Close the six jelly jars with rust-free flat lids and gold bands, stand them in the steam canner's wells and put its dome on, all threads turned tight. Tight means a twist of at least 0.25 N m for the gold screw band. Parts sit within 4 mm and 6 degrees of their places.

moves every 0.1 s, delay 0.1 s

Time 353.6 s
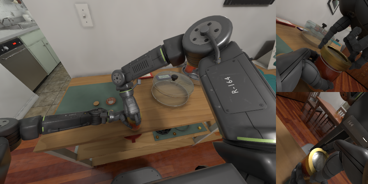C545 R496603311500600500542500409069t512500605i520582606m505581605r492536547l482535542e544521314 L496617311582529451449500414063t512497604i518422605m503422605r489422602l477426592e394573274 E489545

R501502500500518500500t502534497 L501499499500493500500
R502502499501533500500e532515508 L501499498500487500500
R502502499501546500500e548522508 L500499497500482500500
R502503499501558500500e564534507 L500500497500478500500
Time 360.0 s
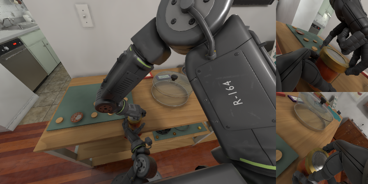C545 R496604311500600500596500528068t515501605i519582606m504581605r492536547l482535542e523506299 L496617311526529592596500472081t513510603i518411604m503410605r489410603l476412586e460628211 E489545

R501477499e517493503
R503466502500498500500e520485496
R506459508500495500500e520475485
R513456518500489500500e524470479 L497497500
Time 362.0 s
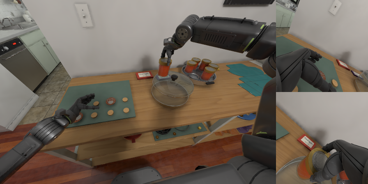C545 R543564384500600499476501597068t512501605i520583606m505581605r492536547l482535542e595524302 L442594328582529549551500414081t513511603i518411604m503410605r489410603l476412586e381590221 E489545

R506499508502496500500
R502499502501499500500
hold
hold
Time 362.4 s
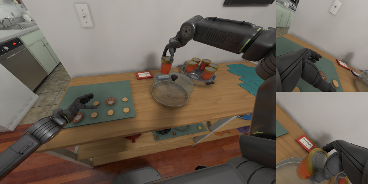C545 R546565388500600500471500596068t512501605i520583606m505581605r492536547l482535542e595526303 L442594328582529549551500414081t513511603i518411604m503410605r489410603l476412586e381590221 E489545

hold
L500499499
hold
R498497498
hold
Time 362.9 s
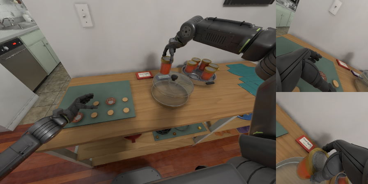C545 R546565388500600500472500596068t512501605i520583606m505581605r492536547l482535542e594526303 L442594328582529549551500414081t513511603i518411604m503410605r489410603l476412586e381590221 E489545

hold
hold
hold
hold
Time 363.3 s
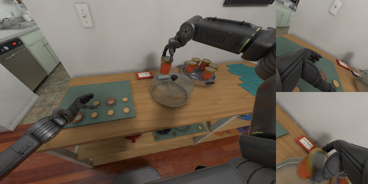C545 R545565387500600500472500596068t512501605i520583606m505581605r492536547l482535542e594526303 L442594328582529549551500414081t513511603i518411604m503410605r489410603l476412586e381590221 E489545

hold
B500499500
B501493500
B503482500
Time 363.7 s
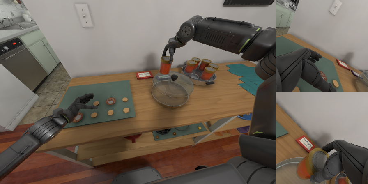C545 R545564388500600500472500596068t512501605i520583606m505581605r492536547l482535542e595526303 L442594328582529549551500414081t513511603i518411604m503410605r489410603l476412586e382590222 E489545

B505471501
B507461501
B508452500
B509445500
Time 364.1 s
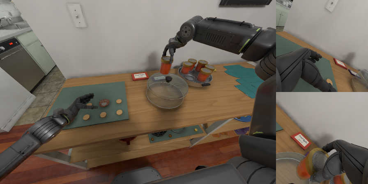C545 R546565388500600500472500596068t512501605i520583606m505581605r492536547l482535542e595526303 L442594328582529549551500414081t513511603i518411604m503410605r489410603l476412586e381590222 E489545

B510440501
B511437501
B511435501
B511436501
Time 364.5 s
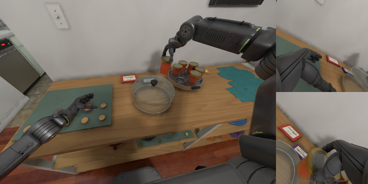C545 R545565388500600500472500596068t512501605i520583606m505581605r492536547l482535542e591526301 L442594328582529549551500414081t513511603i518411604m503410605r489410603l476412586e377590220 E489545

B510439501
Rt501535496i498485502 B509443501
B508449501
B507458500
